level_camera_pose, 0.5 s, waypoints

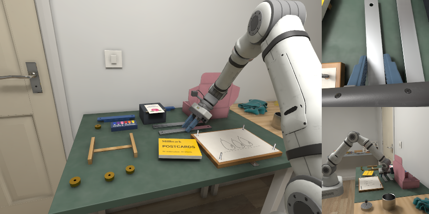R 135 359 683, -61 77 -19, -30 0 95, 27. Camera 376, 1 35 94, 100 -4 0
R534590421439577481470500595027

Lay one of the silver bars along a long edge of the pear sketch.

R537580419439577481471500596000
